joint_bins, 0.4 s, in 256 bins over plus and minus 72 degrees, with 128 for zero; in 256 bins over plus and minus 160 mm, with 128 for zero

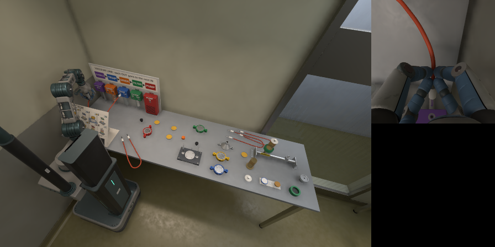R joints 79 -19 22 86 7 67 -24, 293 -552 171, 1 -10 -99, 74 -67 7, 9, tips 0 -14 157, 14 0 158, 0 14 156, -13 0 155. Torso joints 593. Base. Camera -811 338 1183, 15 -65 -75, -96 -29 6

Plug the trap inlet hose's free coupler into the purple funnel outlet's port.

128 128 128 127 129 128 130 0 128 121 134 138 128 138 128 138 137 118 128 137 128 128 128 128
